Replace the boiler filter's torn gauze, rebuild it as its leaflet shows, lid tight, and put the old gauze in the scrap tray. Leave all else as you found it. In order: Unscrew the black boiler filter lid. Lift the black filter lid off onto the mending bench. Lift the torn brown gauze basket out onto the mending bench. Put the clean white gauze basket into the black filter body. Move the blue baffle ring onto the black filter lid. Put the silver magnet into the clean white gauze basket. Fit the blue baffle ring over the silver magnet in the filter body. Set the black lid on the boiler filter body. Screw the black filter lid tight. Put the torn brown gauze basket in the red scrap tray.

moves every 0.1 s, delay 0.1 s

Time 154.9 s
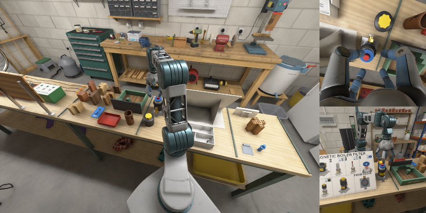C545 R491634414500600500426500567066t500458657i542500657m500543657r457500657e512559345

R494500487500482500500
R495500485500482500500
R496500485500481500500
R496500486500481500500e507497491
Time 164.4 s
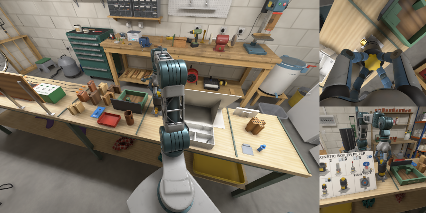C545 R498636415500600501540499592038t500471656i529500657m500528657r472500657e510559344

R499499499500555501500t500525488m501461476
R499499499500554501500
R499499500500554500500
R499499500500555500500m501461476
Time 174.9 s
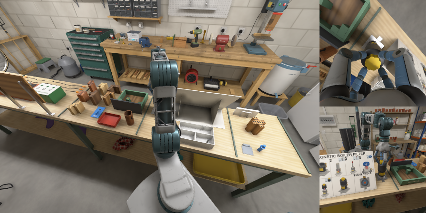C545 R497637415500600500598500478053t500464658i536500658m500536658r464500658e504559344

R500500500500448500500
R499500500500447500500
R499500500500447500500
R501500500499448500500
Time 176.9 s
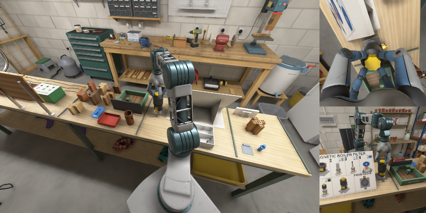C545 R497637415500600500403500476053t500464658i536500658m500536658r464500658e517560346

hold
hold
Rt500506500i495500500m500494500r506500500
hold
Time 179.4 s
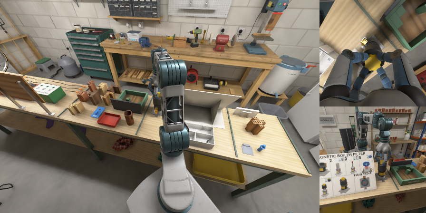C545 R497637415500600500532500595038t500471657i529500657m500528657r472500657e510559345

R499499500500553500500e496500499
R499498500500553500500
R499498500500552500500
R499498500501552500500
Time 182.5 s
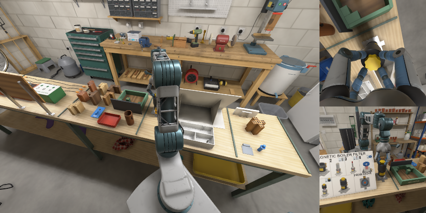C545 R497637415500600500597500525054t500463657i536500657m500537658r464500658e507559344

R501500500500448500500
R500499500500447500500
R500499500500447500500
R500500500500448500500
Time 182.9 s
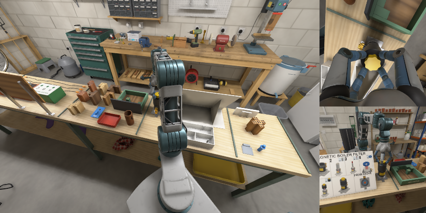C545 R497637415500600501553499585054t500463657i536500657m500537658r464500658e509559345

R500500500500448500500
R500500500500448499500e509502503
R500500500500448499500
R500500500499448500500
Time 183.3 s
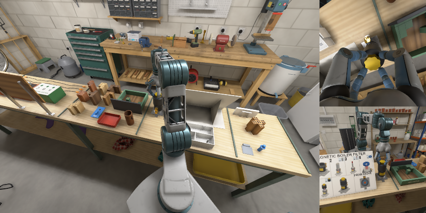C545 R497637415500600501480499598054t500463657i536500657m500537658r464500658e513559345

R499500500499448500500
R500500500500448500500
R501500499500448500500
R500500500500448500500
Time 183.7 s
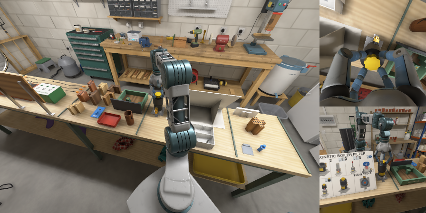C545 R497637415500600500424500565054t500463657i536500657m500537658r464500658e515559346

R499500500500448500500
R500500500500452500500
R501500500500469500500
R500500500500488500500
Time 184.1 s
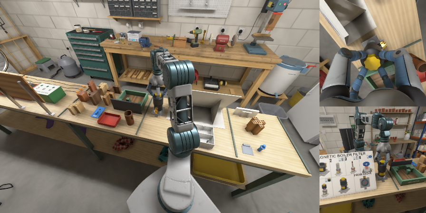C545 R497637415500600500401500487054t500463657i536500657m500537658r464500658e517560347

hold
hold
hold
Rt500505500i495500500m500494500r506500500
hold
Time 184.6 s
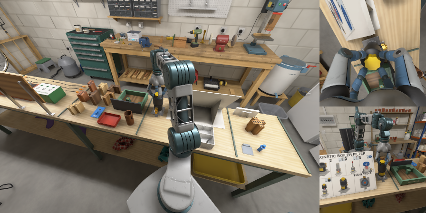C545 R497637415500600500403500477054t500463657i536500657m500537658r464500658e517560347

Rt500505500i495500500m500494500r506500500
Rt500505500i495500500m500494500r506500500
Rt500501500i495500500m500494500r506500500
Rt500501499i499500499m500498499r502500499
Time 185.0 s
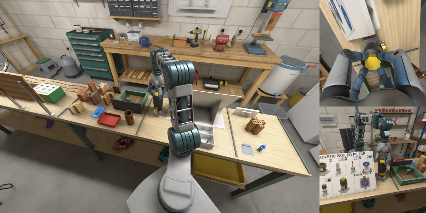C545 R497637415500600500403500477042t500469658i531500658m500530658r470500658e517560347

Rt500511496i485500494m500484493r517500493
Rt500521491i470500485m500470484r531500484
Rt500527486i461500477m500461476r540500475
hold
R500499500500504500500
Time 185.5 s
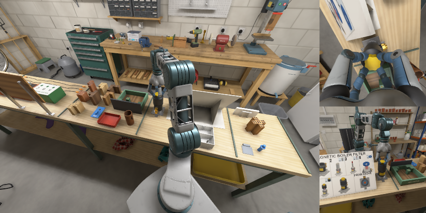C545 R497637415500600500403500477038t500471657i529500657m500528657r472500658e517560347

R500500500500512500500t500525487r538500476
R500500500500525500500
R500500499500540500500
R500500499500550500500
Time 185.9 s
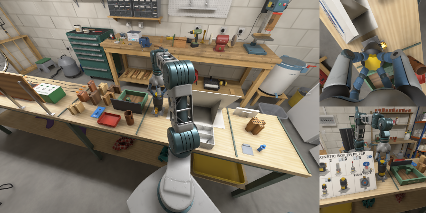C545 R497637415500600500400500495038t500471657i529500657m500528657r472500657e517560347

R500500499500553500500
R500500499500554500500
R500500499500554500500
R500499499500554500500e496500500
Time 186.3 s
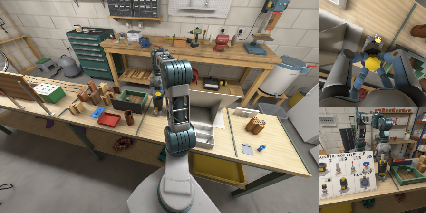C545 R497637415500600500423499564038t500471656i529500657m500528657r472500657e515559346

R500499499499554500500
R500499499500554500500
R499499499500554500500
R499499499500554500500
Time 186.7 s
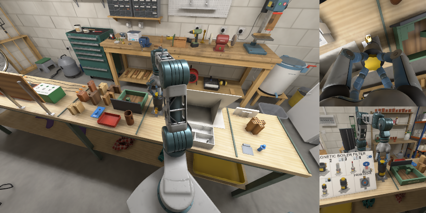C545 R498637415500600500491500600038t500471657i529500657m500528657r472500657e512559345

R499499499500554500500
R499499499500554500500
R499499499500554500500
R499499500500554500500
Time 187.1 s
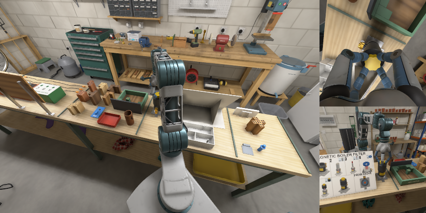C545 R498637415500600501564499577038t500471656i529500657m500528657r472500657e509559345

R499499500500554500500
R499499500500554501500
R499498500500554501500
R499498500500554500500e496499499
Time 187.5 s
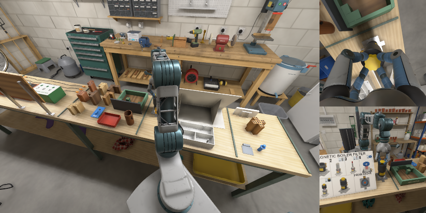C545 R498637415500600500600500508038t500471657i529500657m500528657r472500657e506559344

R499498500500554500500
R499499500501546500500
R499499500501533500500
R499499500500523500500
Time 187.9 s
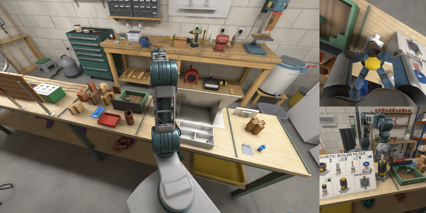C545 R497638415500600500579500439038t500471657i529500657m500528657r472500657e503559344

R499499500500520500500
R499499500500521500500
R499499500500524500500
R501499500500521500500t500523488m500460475r537500477
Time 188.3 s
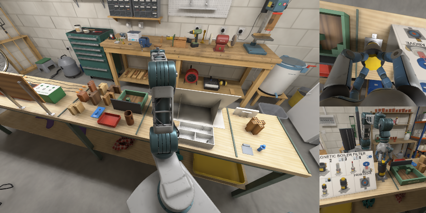C545 R497638415500600500560500420038t500472656i531500657m500529658r473500657e502559344

R503499499500513501500t500521489i460500476m500459475r535500478
Ri458500474m500458474
hold
Ri459500475
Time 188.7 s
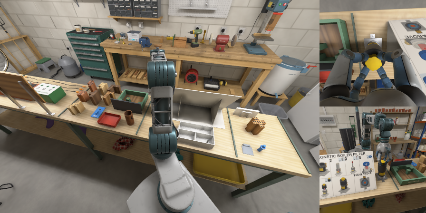C545 R497638415500600500548500412038t500472656i531500657m500529658r474500656e502559344

R502499500t500517492i468500483m501468483r528500485
Rt500506498i488500496m500488496r510500496
Rt500499500i501500500m500501500r499500500
Rt500497500i503500500m500503500r497500500
Rt500496500i505500500m500505500r496500500
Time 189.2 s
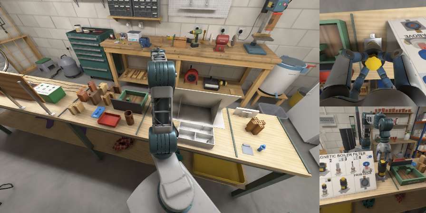C545 R497638415500600500547500412040t500471656i531500657m500530658r472500657e502559344

R500500500t500488501i512500500m500513500r486500500
Rt500487501i509500500m500511500r485500500
Rt500492501r490500500
Rt500498500m500502499r497500500
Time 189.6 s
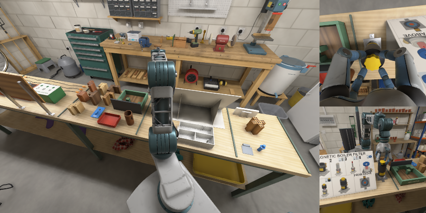C545 R497638415500600500545500411062t500460657i541500657m500540658r460500657e502559344

hold
R500496500
R500477500
R498459500500499500500
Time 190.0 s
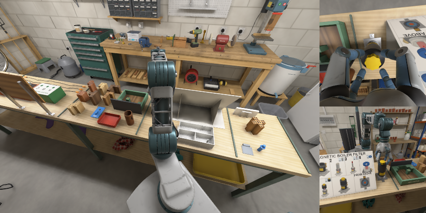C545 R497636415500600500545500411066t500457657i542500657m500542657r457500657e502559344

R493464502500493500500
R487481504500487500500
R483494504500483500500
R481499501500481500500
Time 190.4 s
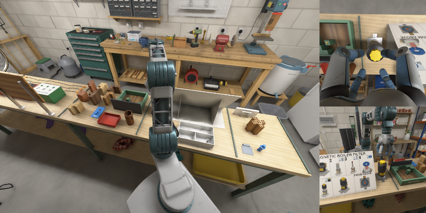C545 R494624416500600500555500417066t500457657i542500657m500542657r457500657e501559344

R482500495500480500500
R483500492500480500500
R484500489500481500500
R484500488500481500500
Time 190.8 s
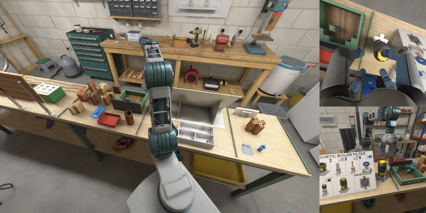C545 R486624414500600500577500436066t500457657i542500657m500542657r457500657e499559343

R484500488500481500500
R484500488500481500500
R484500488500481500500
R484500488500481500500
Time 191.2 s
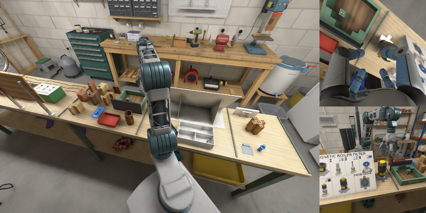C545 R480624409500600501592500460066t500457657i542500657m500542657r457500657e497557339

R484500488499481500500
R484500488499481500500
R484500488500481500500
R484500488500481500500
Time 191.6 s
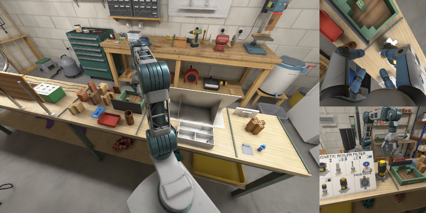C545 R473624404500600500599500487066t500457657i542500657m500542657r457500657e495556335

R484499488500481500500e501499495
R484500488500481500500
R485500488500481500500
R484500488500481500500
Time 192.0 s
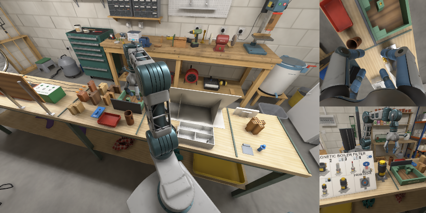C545 R467624399500600501599500511066t500457657i542500657m500542657r457500657e495555333

R483500489500481500500
R484500489499481500500
R485500488499481500500
R484500488500481500500
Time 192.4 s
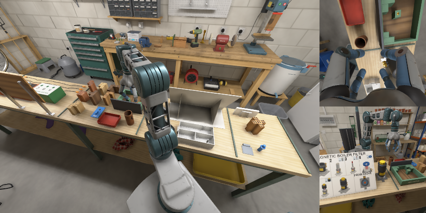C545 R459624394500600500591500542066t500457657i542500657m500542657r457500657e494555330

R484500488500481500500
R484500488500481500500
R485501489500481500500
R486503490500481500500
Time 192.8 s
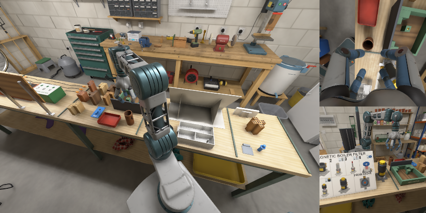C545 R453624389500600501575499566066t500457657i542500657m500542657r457500657e492555328

R487510490499483500500
R488518491499486500500
R492533494500492501500
R496544497
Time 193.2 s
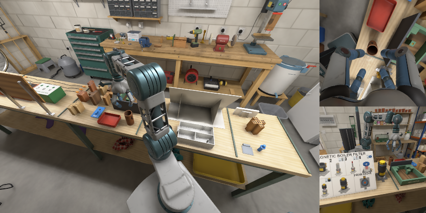C545 R448628385501600500560500580066t500457657i542500657m500542657r457500657e491555328

R500532499
R501512500500500500500
hold
hold
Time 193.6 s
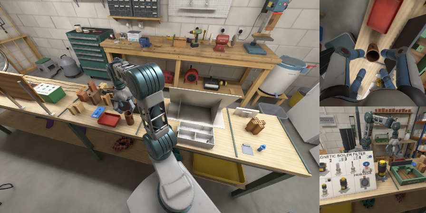C545 R447640384500600500558500582066t500457657i542500657m500542657r457500657e489555329

hold
hold
R500518500t500499500i501500500m500501500r499500500
R500536501
R500537501
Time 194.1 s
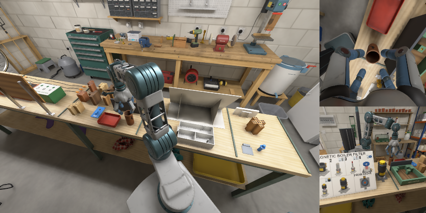C545 R447645384500600500558500582067t500457657i543500657m500543657r457500657e489556330

R500525500
R500512499
hold
R500501500
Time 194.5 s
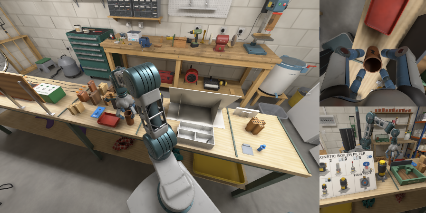C545 R447654384500600500558500582067t500457657i543500657m500543657r456500657e486557333

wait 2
Rt500505500i495500500m500496500r505500500
hold
Rt500505500m500496500r505500500
Rt500505500i495500500m500496500r505500500
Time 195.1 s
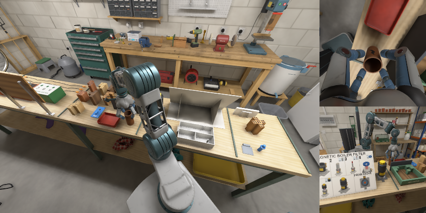C545 R447655384500600500558500582061t500460657i540500657m500541657r459500657e486557333

Rt500505500i495500500m500496500r505500500
Rt500505500m500496500r505500500
Rt500505500i495500500m500496500r505500500
Rt500499500i495500500m500501500r499500500
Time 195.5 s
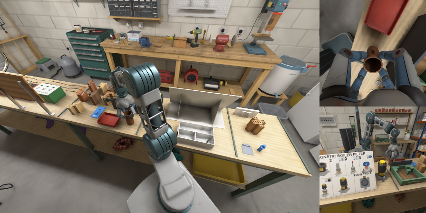C545 R447655384500600500558500582052t500466657i535500657m500536657r465500657e486557333

Rt500503499i495500498m500495499r505500498
Rt500507497i490500496m500489496r512500496
Rt500511496i486500494m500484494r518500493
Rt500509497m500485495r517500494
R500494500
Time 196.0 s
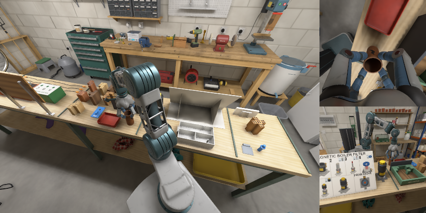C545 R447655384500600500558500582048t500468657i533500657m500535657r466500657e486557333

R500483500
R498471500
R494462501500498500500
R489466501500493500500
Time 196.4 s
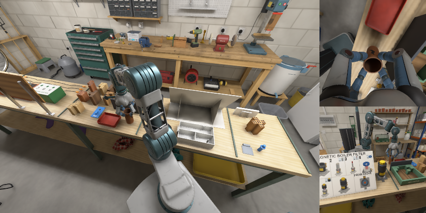C545 R447648384500600500558500582048t500468657i533500657m500535657r466500657e488556331

R485480502500487500500
R481493503500483500500
R479499504500482499500
R477500504500481500500
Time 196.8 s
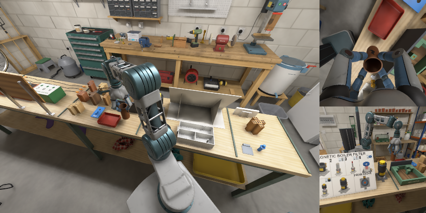C545 R441638385500600501544500590048t500468657i533500657m500535657r466500657e486556331

R477500503500481500500
R477500504500482500500
R477500504500482500500
R477500503500481500500
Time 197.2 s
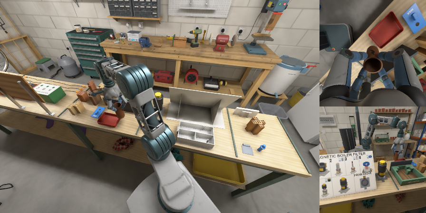C545 R431638387500600500518500598048t500468657i533500657m500535657r466500657e479559335

R477500503500481500500
R477500504500482500500
R477500504500482501500
R477500504500482501500
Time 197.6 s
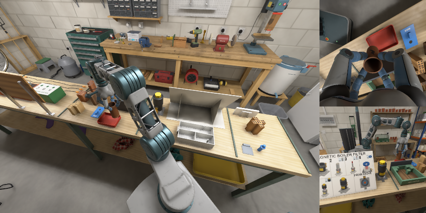C545 R421638388501600500491500600048t500468657i533500657m500535657r466500657e472563338

R477500504500482500500
R478503504500482500500m499486495
R480507503501484500500m499486495
R486508502501489500500m499486495
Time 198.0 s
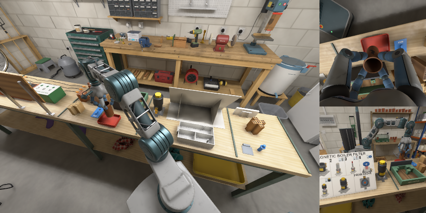C545 R412639390500600500465500594048t500468657i533500657m500535657r466500657e465569342

R493504501500494501500m498486495
Rm498486495
Rm498486495
Rm498486495
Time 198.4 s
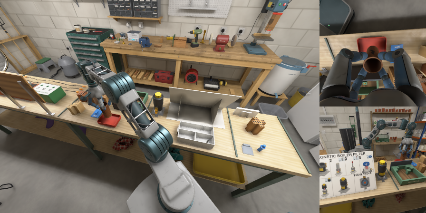C545 R408641391500600500454500589048t500468657i533500657m500535657r466500657e462571343

R499504499m498486495
R499520496m498486495
R499535494m498486495
R499532495m498486495
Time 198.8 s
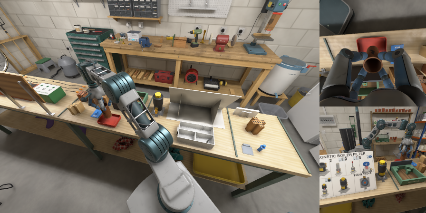C545 R408644390500600500455500589048t500468657i533500657m500535657r466500657e462571343

R499520497m498486495
R500508499m498486495
Rm498486495
Rm498486495
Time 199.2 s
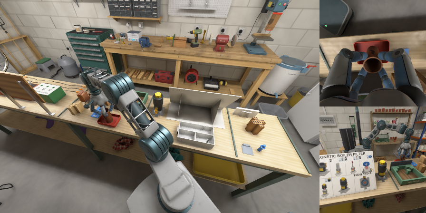C545 R407654389500600500455500589048t500468657i533500657m500535657r466500657e461572343

Rm498486495
Rm498486495
Rt500504499i493500498m499493498r508500498
Rt500499500i499500500m500499500r499500500
Rt500498500i502500500m500502500r498500500
Rt500496500i504500500m500504500r496500500
Rt500489500i511500500m500511500r490500500
Rt500488500i513500500m500512500r489500500
Ri509500500m500507500r492500500
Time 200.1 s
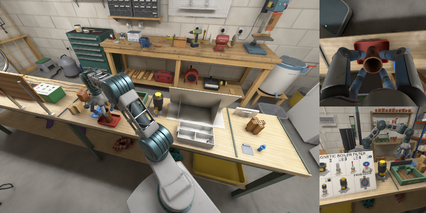C545 R408654389500600500455500589064t500459657i540500657m500542657r459500657e461572343

hold
hold
hold
R500488500
R500467500
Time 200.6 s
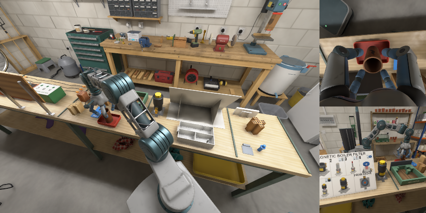C545 R408654389500600500455500589075t500453657i546500657m500547657r453500657e461572343

R500451500
R500447500
R500459500500500499500
R500480500
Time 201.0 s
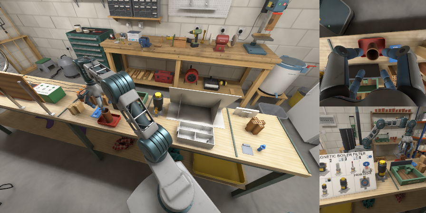C545 R408634389499600500455499589075t500453657i547500657m500547657r453500657e462570341

R500495499
hold
hold
hold
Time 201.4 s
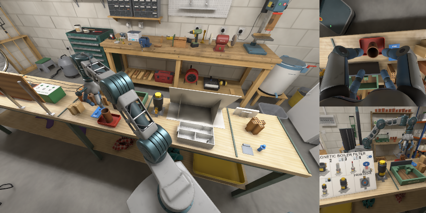C545 R408631389500600500455500589075t500453657i547500657m500547657r453500657e462570341

hold
hold
hold
hold
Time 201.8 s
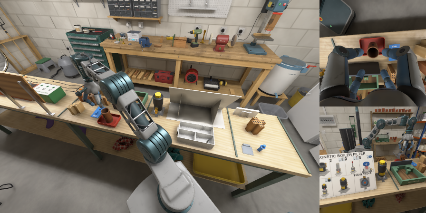C545 R408631389500600500455500589075t500453657i547500657m500547657r453500657e462570341

hold
hold
